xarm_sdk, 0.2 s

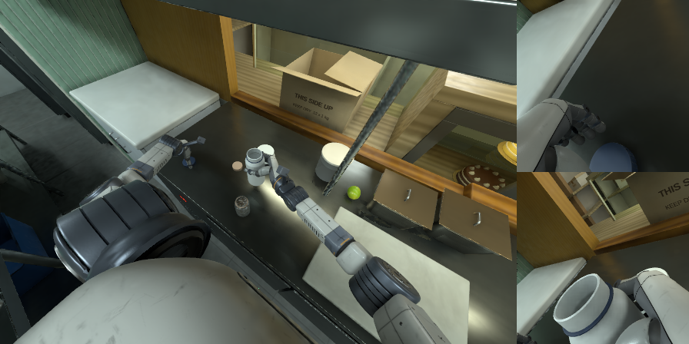R 397 307 148, -26 92 -31, 96 27 1, 48, tips 15 16 123, 21 77 124, 4 80 125, -12 85 122, -27 89 109. L 316 618 29, -1 1 -100, -55 -84 -1, 78, tips 15 0 124, 21 -93 125, 4 -94 125, -13 -94 122, -27 -95 107. Head 37 54. Camera 98 44 650, 46 35 -81, 61 -80 0
right.set_servo_cartesian([397.3, 307.4, 148.1, 178.7, -72.1, 107.0])
right.set_gripper_position(421)
right.move_thumb(14.7, 16.0, 123.1)
right.move_index(21.4, 77.3, 124.5)
right.move_middle(4.0, 79.8, 125.2)
right.move_ring(-12.3, 85.0, 121.6)
right.move_little(-27.3, 88.7, 109.4)
left.set_servo_cartesian([315.9, 617.7, 29.4, -179.6, 0.8, -33.3])
left.set_gripper_position(694)
left.move_thumb(15.3, -0.1, 124.4)
left.move_index(21.0, -93.3, 125.3)
left.move_middle(3.7, -93.6, 125.4)
left.move_ring(-12.8, -93.8, 122.0)
left.move_little(-27.2, -94.9, 107.0)
head.move(37.3, 54.4)

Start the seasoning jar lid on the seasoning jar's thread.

right.set_servo_cartesian([397.2, 307.3, 148.6, 178.6, -72.1, 107.2])
right.set_gripper_position(287)
right.move_thumb(18.7, 71.1, 98.1)
right.move_index(20.3, 44.1, 114.9)
right.move_middle(4.3, 60.0, 119.7)
right.move_ring(-11.6, 73.5, 120.6)
right.move_little(-26.7, 86.0, 110.2)
left.set_servo_cartesian([315.9, 617.5, 15.4, -180.3, 0.5, -33.4])
left.set_gripper_position(697)
left.move_thumb(15.1, 0.3, 124.6)
left.move_index(20.9, -93.6, 125.1)
left.move_middle(3.8, -93.9, 125.5)
left.move_ring(-12.7, -93.2, 121.7)
left.move_little(-27.2, -95.0, 107.1)
